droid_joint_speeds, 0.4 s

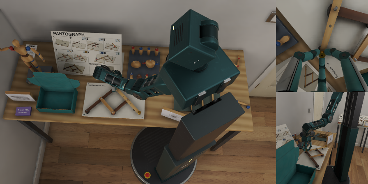R joints -32 23 61 -33 -106 -57, 433 155 852, 1 0 -100, 5 100 0, 16, tips 0 -15 152, 15 8 152, -14 8 152. Torso joints 812. Base. Camera -245 355 2328, 36 -19 -92, -48 -88 0

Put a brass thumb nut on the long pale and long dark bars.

[0.00, -0.02, 0.09, -0.02, -0.03, -0.10, 0.88, 0.000, -0.021, 0.007, 0.021, 0.012, 0.007, -0.023, 0.011, 0.010, 0.000, 0.000, 0.000, 0.000]
